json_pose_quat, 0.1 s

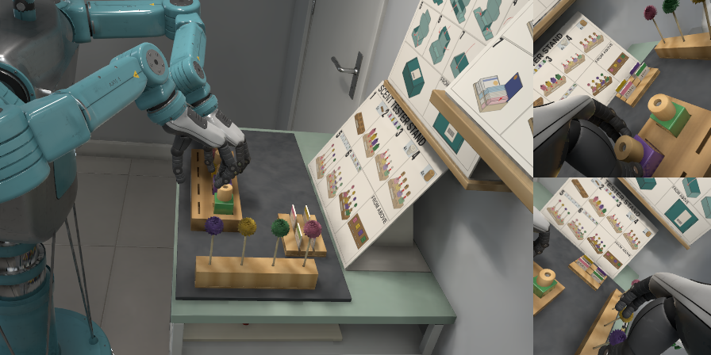R 421 -259 213, 1 0 -100, 100 -3 1, 50, tips 15 14 125, 23 79 125, 7 79 126. L 484 -36 98, -1 0 -100, -97 25 1, 34, tips 14 -21 124, 23 -69 125, 6 -71 125. Base. Camera 375 -1062 715, 17 84 -52, 98 -12 13
{"right": {"position": [0.421, -0.259, 0.213], "rotation": [0.003, 0.717, 0.697, 0.001], "gripper": 0.050, "thumb": [0.015, 0.014, 0.125], "index": [0.023, 0.079, 0.125], "middle": [0.007, 0.079, 0.126]}, "left": {"position": [0.484, -0.036, 0.098], "rotation": [0.004, 0.612, -0.791, -0.002], "gripper": 0.034, "thumb": [0.014, -0.021, 0.124], "index": [0.023, -0.069, 0.125], "middle": [0.006, -0.071, 0.125]}, "base": [0.000, 0.000, 0.000]}

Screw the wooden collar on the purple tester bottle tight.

{"right": {"thumb": [0.015, 0.013, 0.125], "index": [0.023, 0.080, 0.125]}, "left": {"position": [0.485, -0.036, 0.098], "rotation": [0.000, 0.790, -0.613, -0.003], "index": [0.024, -0.069, 0.126], "middle": [0.006, -0.070, 0.125]}}
